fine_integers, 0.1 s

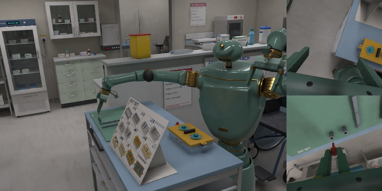R 484 -772 93, 31 -26 -91, 65 76 0, 14. L 477 262 389, 41 -17 -90, -38 -93 1, 110. Base. Camera 1574 504 679, -75 -60 -29, -61 79 -5
48387,-77213,9257,9492,25714,-1958,1401,47681,26168,38871,29138,-5707,6836,11000,0,0,0

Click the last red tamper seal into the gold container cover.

48347,-74131,13401,9283,25876,-1929,5,47684,26200,38862,29137,-5708,6838,11000,2,-14,0
